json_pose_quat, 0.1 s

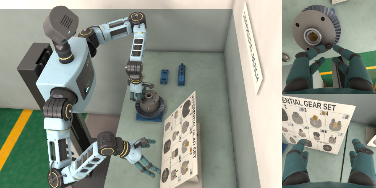R 469 -340 260, 69 19 -70, 26 -96 0, 112, tips 18 -66 131, 19 65 131, -19 65 132, -19 -66 131. L 342 62 146, 0 0 -100, -20 -98 0, 18, tips 19 17 131, 19 -17 131, -19 -17 131, -19 17 131. Base. Camera 576 -836 1223, -16 64 -75, 99 14 -8
{"right": {"position": [0.469, -0.340, 0.260], "rotation": [0.051, -0.914, -0.123, -0.382], "gripper": 0.112, "thumb": [0.018, -0.066, 0.131], "index": [0.019, 0.065, 0.131], "middle": [-0.019, 0.065, 0.132], "ring": [-0.019, -0.066, 0.131]}, "left": {"position": [0.342, 0.062, 0.146], "rotation": [0.001, 0.995, -0.100, -0.002], "gripper": 0.018, "thumb": [0.019, 0.017, 0.131], "index": [0.019, -0.017, 0.131], "middle": [-0.019, -0.017, 0.131], "ring": [-0.019, 0.017, 0.131]}, "base": [0.000, 0.000, 0.000]}

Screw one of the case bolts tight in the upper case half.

{"right": {"gripper": 0.111}, "left": {"position": [0.345, 0.049, 0.145], "rotation": [0.001, 0.968, 0.251, -0.002]}}
